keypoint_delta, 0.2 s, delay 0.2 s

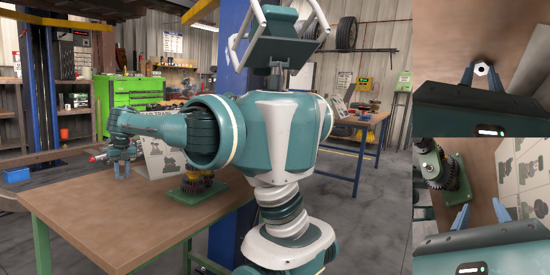R 21 286 1213, -40 82 -41, -72 -1 70, 51. L -332 432 1129, 0 100 0, 82 0 57, 29. Base. Camera 1305, 1 22 98, 100 -4 0

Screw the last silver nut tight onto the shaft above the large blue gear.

R500500500 L522443468487500500512500503 B500500500
